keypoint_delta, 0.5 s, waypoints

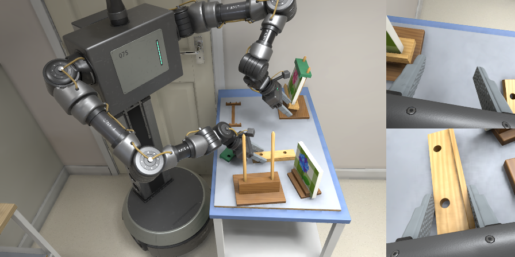R 177 862 779, 76 65 1, 1 0 -100, 46. L 306 754 931, 65 76 -3, -17 10 -98, 66. Camera 894, -7 66 75, 99 11 0

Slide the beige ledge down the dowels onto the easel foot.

R500484498500500491499500511 L500500500
